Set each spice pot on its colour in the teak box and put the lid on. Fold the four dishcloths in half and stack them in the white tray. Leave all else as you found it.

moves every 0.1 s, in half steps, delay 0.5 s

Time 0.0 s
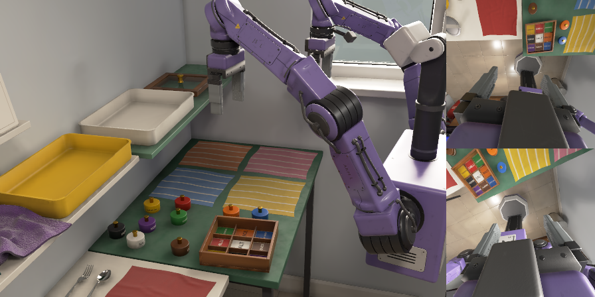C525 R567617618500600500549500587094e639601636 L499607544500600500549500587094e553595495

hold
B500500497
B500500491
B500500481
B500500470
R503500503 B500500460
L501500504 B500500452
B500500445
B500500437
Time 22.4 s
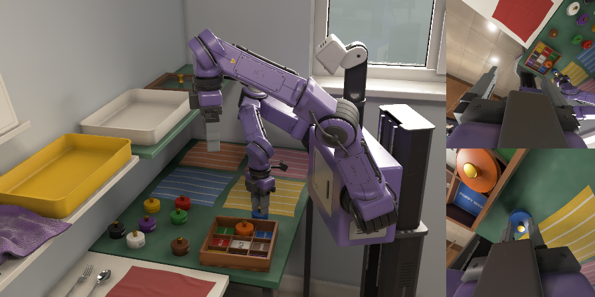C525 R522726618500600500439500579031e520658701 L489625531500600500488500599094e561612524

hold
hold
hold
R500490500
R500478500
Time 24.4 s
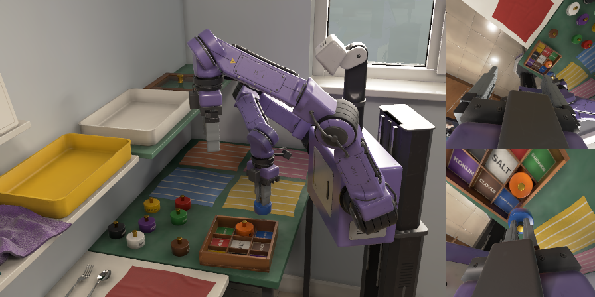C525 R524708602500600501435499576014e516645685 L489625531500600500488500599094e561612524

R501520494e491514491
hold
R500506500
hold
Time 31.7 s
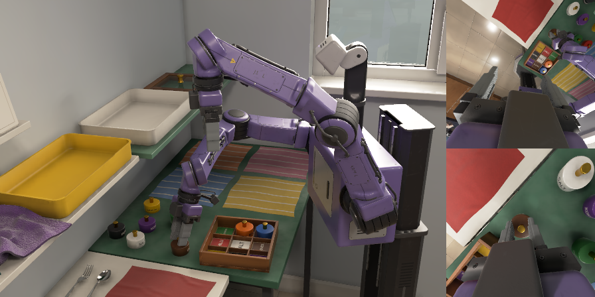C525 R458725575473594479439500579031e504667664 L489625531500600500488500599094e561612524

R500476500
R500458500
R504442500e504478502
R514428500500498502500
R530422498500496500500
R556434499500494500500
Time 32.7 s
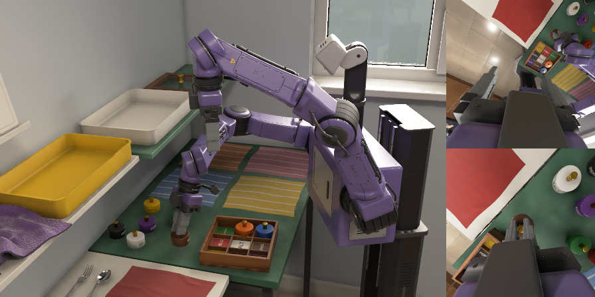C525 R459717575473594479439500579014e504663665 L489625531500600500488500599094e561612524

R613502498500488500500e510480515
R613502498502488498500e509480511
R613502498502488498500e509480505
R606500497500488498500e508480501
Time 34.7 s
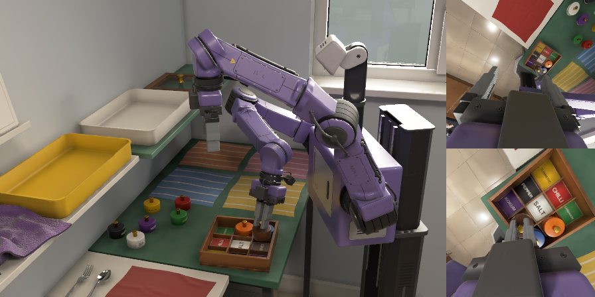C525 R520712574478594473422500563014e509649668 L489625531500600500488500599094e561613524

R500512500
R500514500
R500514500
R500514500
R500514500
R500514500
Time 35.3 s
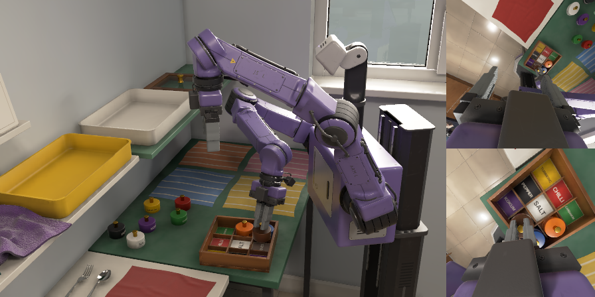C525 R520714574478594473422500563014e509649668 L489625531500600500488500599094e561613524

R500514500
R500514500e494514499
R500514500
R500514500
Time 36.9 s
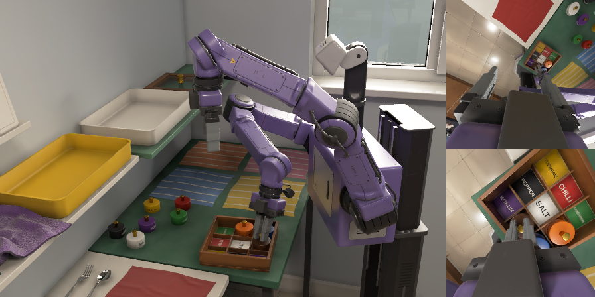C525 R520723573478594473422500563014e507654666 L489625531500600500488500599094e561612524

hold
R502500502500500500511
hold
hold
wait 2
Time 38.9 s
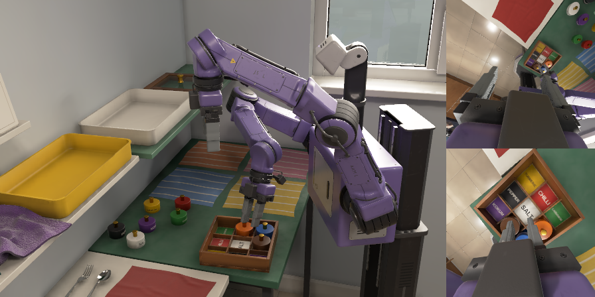C525 R510713580475593473427500569028e510651675 L489625531500600500488500599094e561612524

R403504566497522506503e517526544
R403504564497522506500e517522540
R405502564497522506500e516520534
R409504561497522506500e513518527
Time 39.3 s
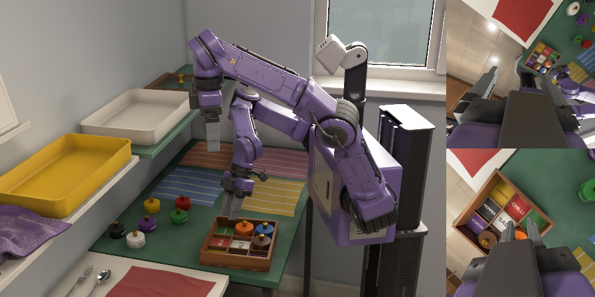C525 R494713591469591474437500577028e513655687 L489625531500600500488500599094e561612524

R412504559497520506500e511518521
R420504554499520506500e508514517
R427506549499518506500
R437512544498516504500
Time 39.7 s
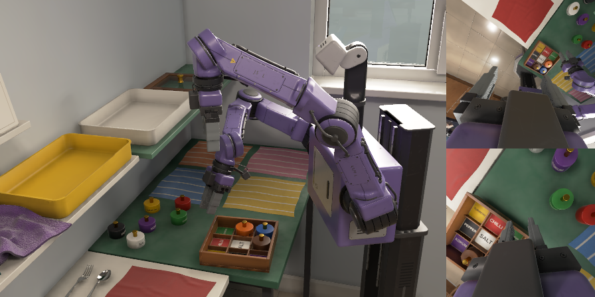C525 R479714600464590476446500584031e516659696 L489625531500600500488500599094e561612524

R446518537498512504500
R459528527498508502500
R474536517500506502500
R487538510
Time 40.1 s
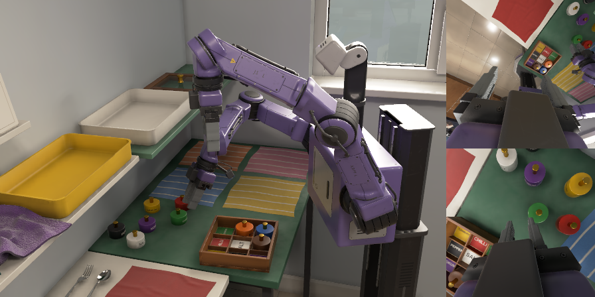C525 R463715612457588480457500590031e518662700 L489625531500600500488500599094e561612524

R496534502
R500526500
R500520500
R500512500
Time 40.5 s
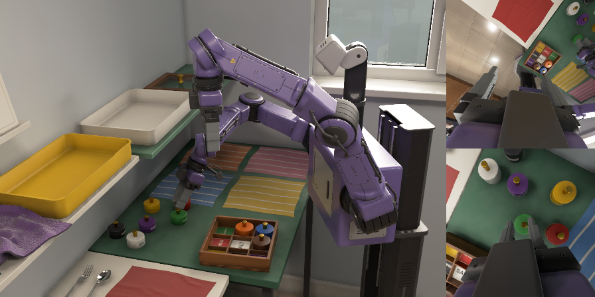C525 R454718618454587482464500593031e518664701 L489625531500600500488500599094e561612524

hold
hold
hold
R500500500500500500468
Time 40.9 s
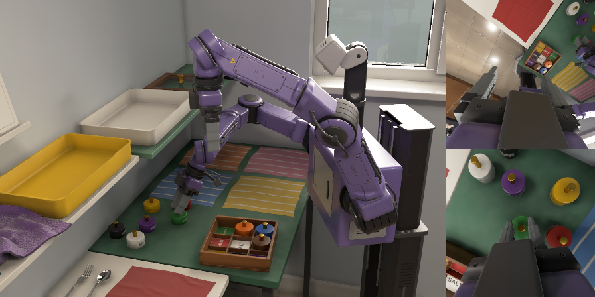C525 R453724618454587483465500594031e518666701 L489625531500600500488500599094e561612524

hold
hold
hold
hold
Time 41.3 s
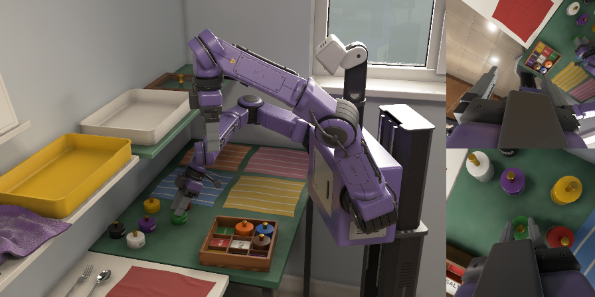C525 R453725618454587483465500594031e518667701 L489625531500600500488500599094e561612524

hold
R502490500e503504506
R504480498
R509464495498498500500
R519456490
R536450482500494502500
R553450471500492502500
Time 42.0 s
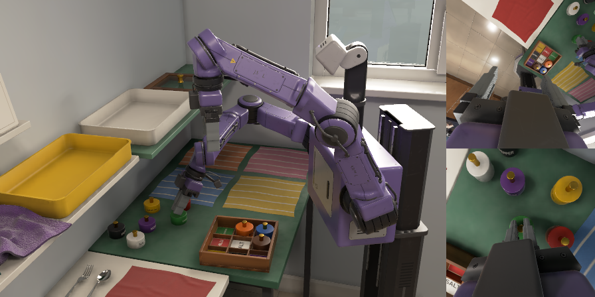C525 R453725618454587483465500594014e518667701 L489625531500600500488500599094e561612524

R568452464500488500500
R576456459500486500500e506478501
R581462456500486500500e502484496
R583468454500486500500e499482490
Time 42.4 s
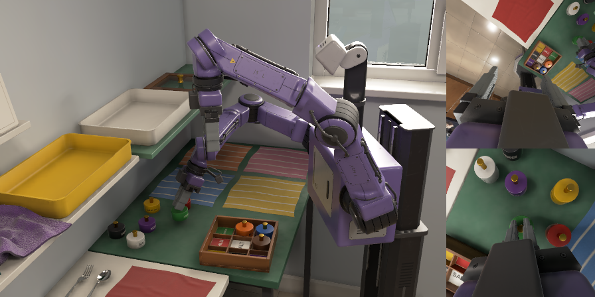C525 R454720618454587482464500593014e518666702 L489625531500600500488500599094e561612524

R583476454498486500500
R579484454500484500500
R574492459500484500500
R566496462500486500500
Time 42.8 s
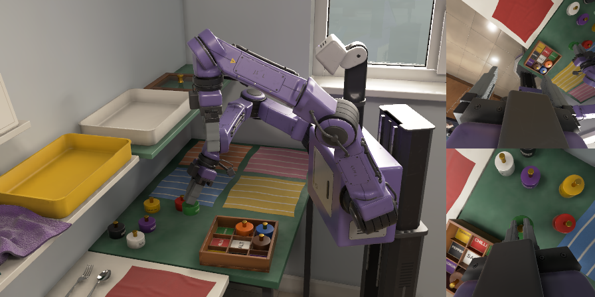C525 R466711611455587479458500591014e520661702 L489625531500600500488500599094e561612524

R558504467500488498500
R549508470500490498500
R538516477500492500500e488506487
R526522485e489510491
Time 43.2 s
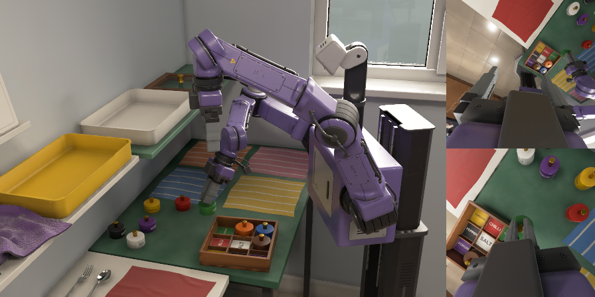C525 R480707603456586475450500587014e520658700 L489625531500600500488500599094e561612524

R515524492
R506520497
R502512500
hold
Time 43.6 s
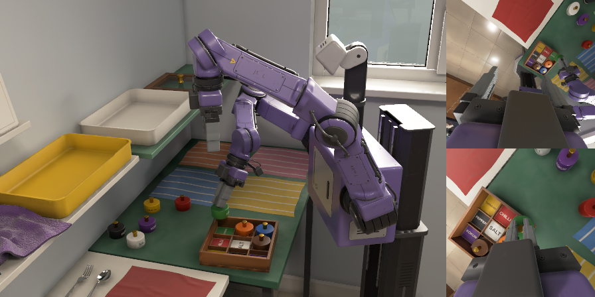C525 R489708598458587472444500583014e518655697 L489625531500600500488500599094e561612524

hold
R500500500
hold
hold
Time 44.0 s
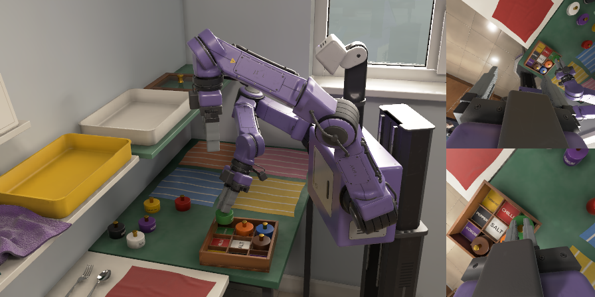C525 R492712596458586471443500582014e517657696 L489625531500600500488500599094e561612523

R500502500
R500506500
R500510500
R500514500
R500514500
R500516500
R500514500
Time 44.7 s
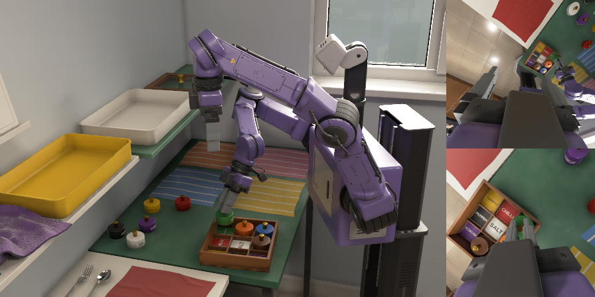C525 R492712596458586471443500582014e517657696 L489625531500600500488500599094e561612523

R500516500
R500514500
R500514500
R500514500500498498500
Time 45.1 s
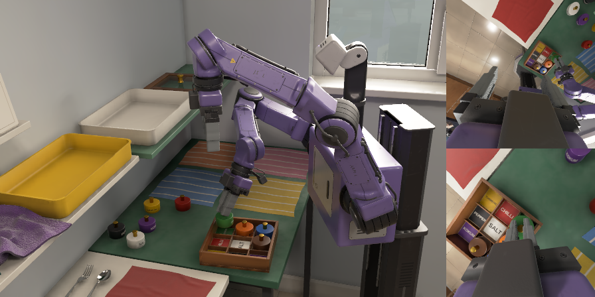C525 R492715596458586471443500582014e516658696 L489625531500600500488500599094e561612523

R500514500
R500514500
R500514500
R500514500
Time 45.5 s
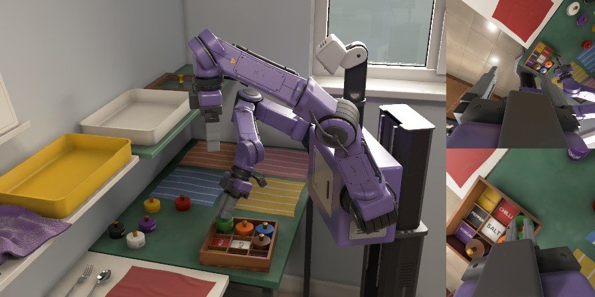C525 R491717596458586471443500582014e516659695 L489625531500600500488500599094e561612523

R500514500
R500514500
R500514500e496516498
R500512500e498510500
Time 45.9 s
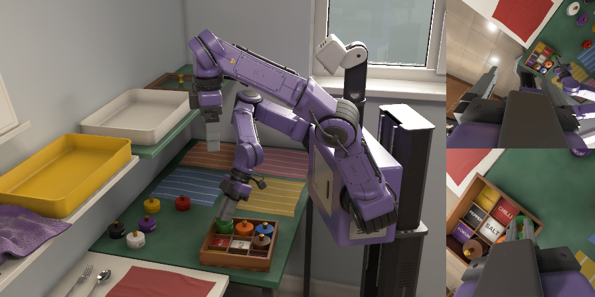C525 R491720596459587471442501582014e516660695 L489625531500600500488500599094e561612523

R500510500e498510500
R500500500e500498500
hold
R500498502
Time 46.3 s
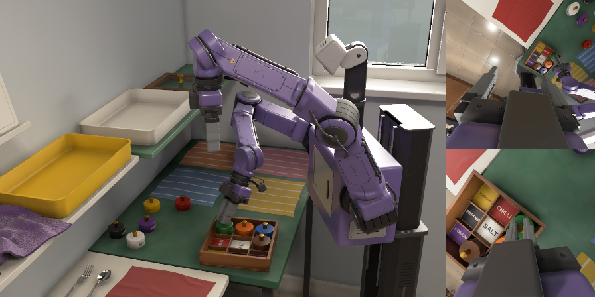C525 R491722596459587471442500582014e515661695 L489625531500600500488500599094e561612523

hold
hold
hold
R500500500500500500512
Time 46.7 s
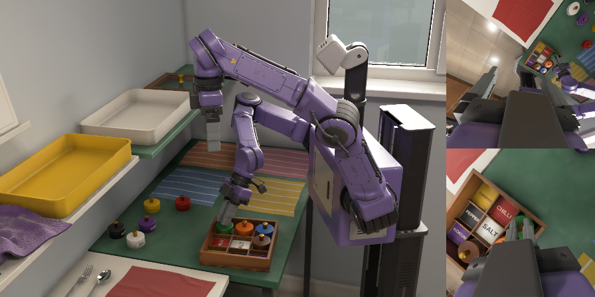C525 R491723596459586471442500582014e515662695 L489625531500600500488500599094e561612524

hold
hold
hold
hold
hold
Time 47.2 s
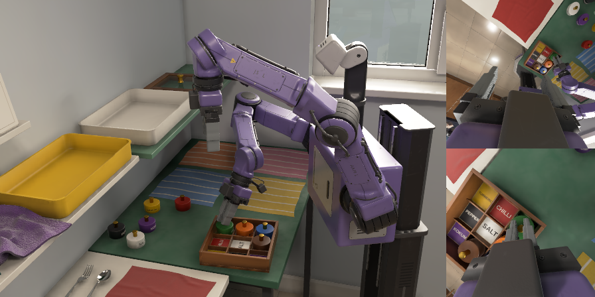C525 R492723596459587471442501582014e515662695 L489625531500600500488500599094e561612523

R500488500
R498476502
R491462511500504500500
R481458524500506500500
R463464545500512500500
R447478563500516500503
R433490579500520500500e534518550
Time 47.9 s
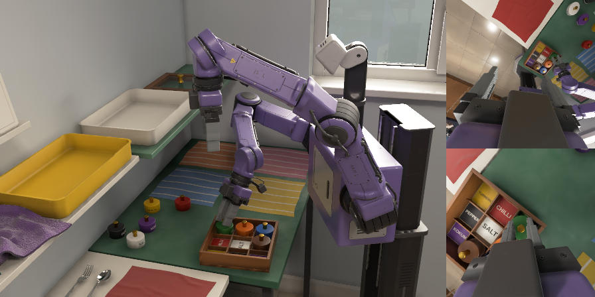C525 R492723596460587471442501582026e515662695 L489625531500600500488500599094e561612523

R428498587500522500500e536522550
R424502592502524500500e534526546
R422504592502524502500
R426504588502522502500
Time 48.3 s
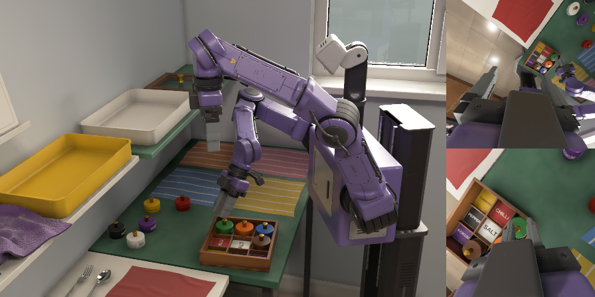C525 R489716600459587472445501583026e518659698 L489625531500600500488500599094e561612523

R429504583500522502500
R437504576500520500500
R442504571500518500503
R447506563502516500500
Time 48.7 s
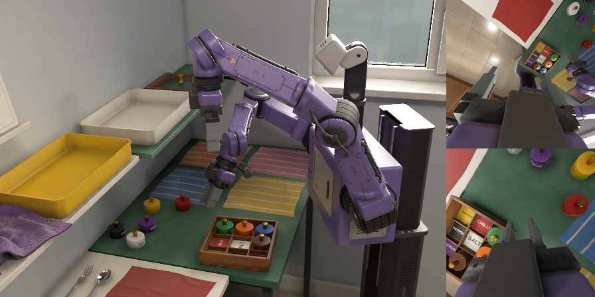C525 R477715614456587477455501590029e524662707 L489625531500600500488500599094e561612523

R454512556502514500500
R463520545500512502500
R470526536500510502500e503520506
R481530522
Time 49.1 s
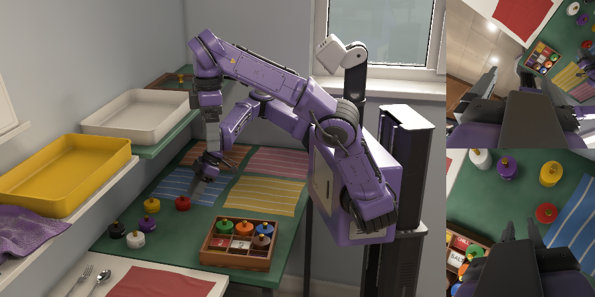C525 R465716628453587483467500595029e528665712 L489625531500600500488500599094e561612523

R491532511
R498528502
R500520500
R500512500
